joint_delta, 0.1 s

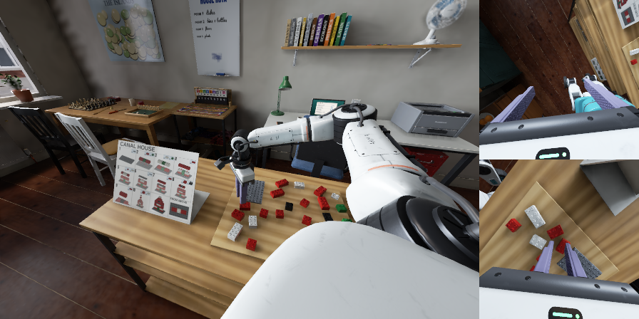R joints 107 72 -123 99 -87 73 -37, 427 -426 105, -1 0 -100, 89 -46 0, 29. L joints -14 141 46 94 142 -103 38, 359 257 494, 0 0 -100, 0 -100 0, 128. Torso joints 387. Base. Head -49 33. Camera 128 -68 596, 55 -64 -55, -76 -65 0

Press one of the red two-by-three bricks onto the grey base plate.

R459497492452496455548500 B500500500 E501500
